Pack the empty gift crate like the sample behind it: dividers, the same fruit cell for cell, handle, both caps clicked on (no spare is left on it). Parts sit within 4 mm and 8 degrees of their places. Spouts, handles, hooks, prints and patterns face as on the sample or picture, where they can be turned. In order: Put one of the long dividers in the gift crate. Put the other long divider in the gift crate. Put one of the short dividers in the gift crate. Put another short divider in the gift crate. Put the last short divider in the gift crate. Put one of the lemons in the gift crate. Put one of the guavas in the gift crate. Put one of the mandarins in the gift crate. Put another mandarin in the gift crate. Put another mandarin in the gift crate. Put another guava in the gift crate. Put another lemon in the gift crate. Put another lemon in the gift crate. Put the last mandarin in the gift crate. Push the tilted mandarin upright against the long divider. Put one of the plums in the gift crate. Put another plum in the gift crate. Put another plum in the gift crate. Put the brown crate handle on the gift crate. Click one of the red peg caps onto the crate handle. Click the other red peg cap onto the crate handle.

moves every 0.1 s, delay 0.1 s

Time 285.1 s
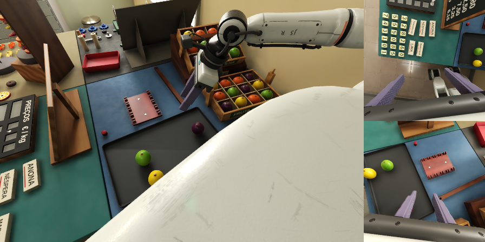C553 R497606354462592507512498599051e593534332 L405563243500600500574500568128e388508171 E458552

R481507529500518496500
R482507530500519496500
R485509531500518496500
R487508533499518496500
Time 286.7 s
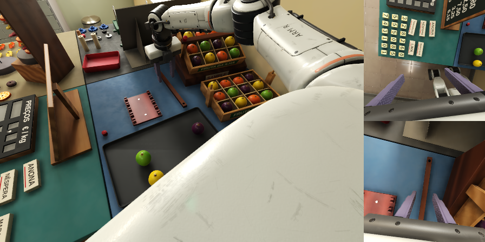C553 R480623406498598519587493549051e536538345 L405563243500600500574500568128e388508171 E458552

R500501501500500500500
hold
hold
R500500500500500500476
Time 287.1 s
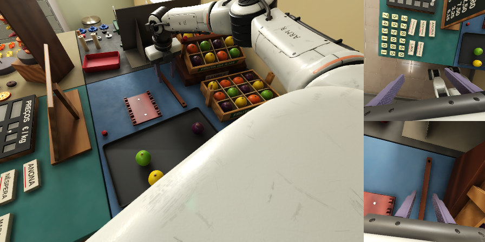C553 R480624407498598519587493549051e535538345 L405563243500600500574500568128e388508171 E458552

hold
hold
hold
hold
hold
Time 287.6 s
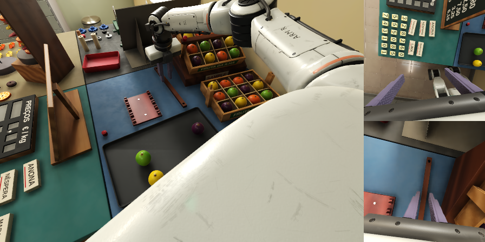C553 R480624407498598519587493549027e535538345 L405563243500600500574500568128e388508171 E458552

hold
R500504501
R500508502500500501500
R500511501
R500511501
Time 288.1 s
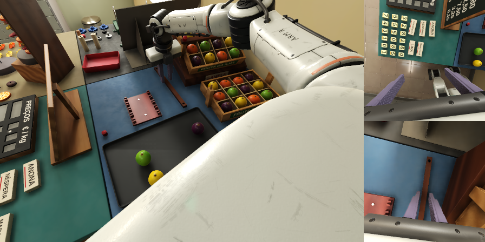C553 R480627407497598519587493549027e535540345 L405563243500600500574500568128e388508171 E458552

R500508500
hold
hold
R500500500500500500473
hold
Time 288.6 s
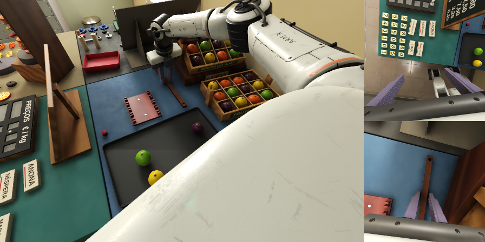C553 R480629407497598519587493549027e534541345 L405563243500600500574500568128e388508171 E458552

hold
hold
hold
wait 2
R500495500
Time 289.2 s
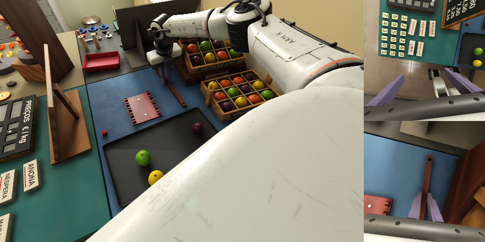C553 R480629407497598519587493549017e534541345 L405563243500600500574500568128e388508171 E458552

R500489500
R500478500500498500500
R501469500500495500500
R503463499500490500500
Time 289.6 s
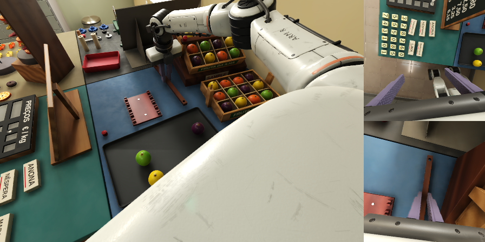C553 R480622407496598519586493551017e537536345 L405563243500600500574500568128e388508171 E458552

R504460498500485500500
R508460497499482500500
R512461495499482500500
R518465493499482500500
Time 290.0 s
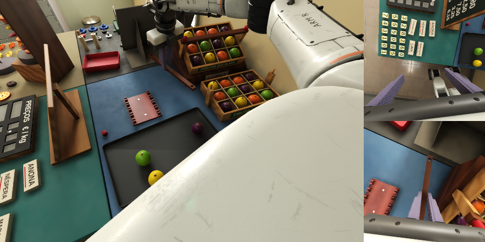C553 R483604406492598517571494570017e547528346 L405563243500600500574500568128e388508171 E458552

R524470491499482500500
R530479489499482500500
R534488487499482500500
R537496487499483500500
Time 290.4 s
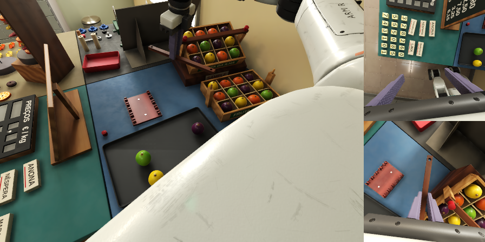C553 R495593402487598514549494587017e563526344 L405563243500600500574500568128e388508171 E458552

R538500486499483500500
R539502486499482500500
R539501486499482500500
R539501486499482500500
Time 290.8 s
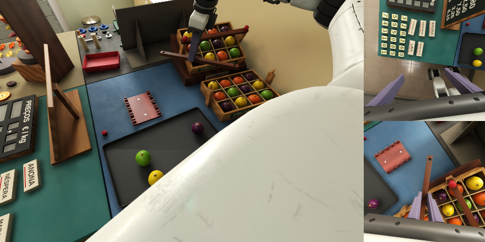C553 R512592396484598509523495597017e581529338 L405563243500600500574500568128e388508171 E458552

R539502486499482500500
R538502486499482500500
R539502486499482499500
R539502486499482499500
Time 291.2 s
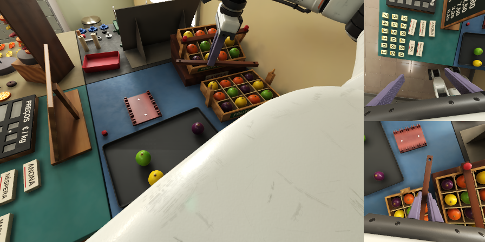C553 R529593390481598504496495600017e594533331 L405563243500600500574500568128e388508171 E458552

R539502486500482500500
R539504486500484500500
R537507487499487499500
R526510491499492499500
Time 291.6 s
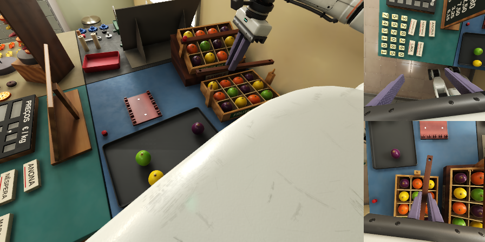C553 R547595384481598499470495595017e603536323 L405563243500600500574500568128e388508171 E458552

R514511496
R505508499
hold
hold
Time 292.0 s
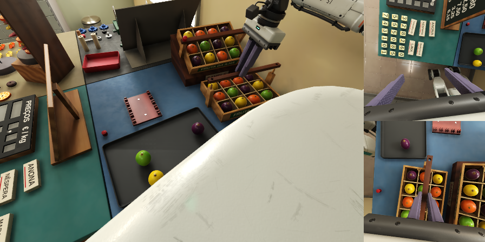C553 R553598382482598497466496594017e605537321 L405563243500600500574500568128e388508171 E458552

hold
R500500500501499500500
R500502499502499500500
R500503499503499501500
R500504499e502504496
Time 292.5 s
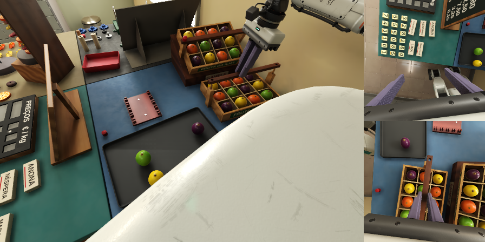C553 R553599382482598499465494593017e606537319 L405563243500600500574500568128e388508171 E458552

R500505500e499503499
R500505500e500502500
R500505500
R500505500
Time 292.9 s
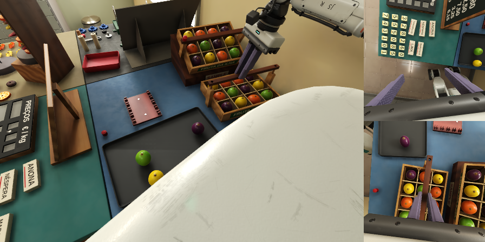C553 R553601382481598500464493593017e607538319 L405563243500600500574500568128e388508171 E458552

R500505500
R500505500
R500505500
R500505500
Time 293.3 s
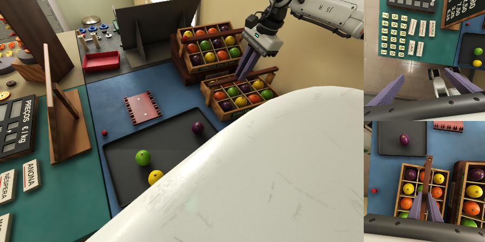C553 R553603382481598500465493593017e607538319 L405563243500600500574500568128e388508171 E458552

R500505500
R500505500
R500504500
hold
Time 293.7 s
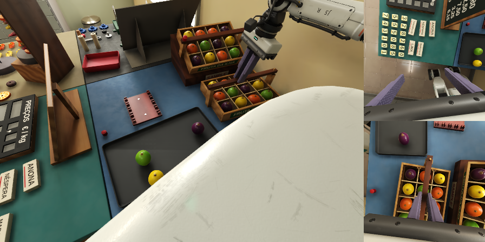C553 R553605382481598500465493593017e607538319 L405563243500600500574500568128e388508171 E458552

hold
R500500500500500500514
hold
hold
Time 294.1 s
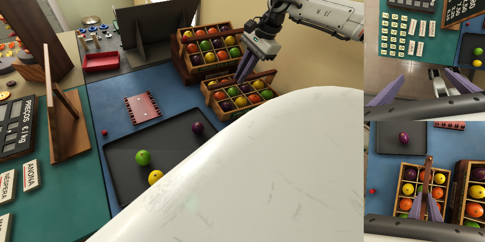C553 R553606382481598500465493593027e607538319 L405563243500600500574500568128e388508171 E458552

hold
R500499500
R500494500
R500488499500500499500
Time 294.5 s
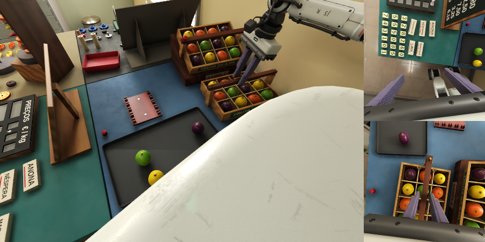C553 R553605382481598500465493593031e607538319 L405563243500600500574500568128e388508171 E458552

R504479493500500497500
R508474485501500496500
R515488473501501494500
R520506462501501492500e517514474
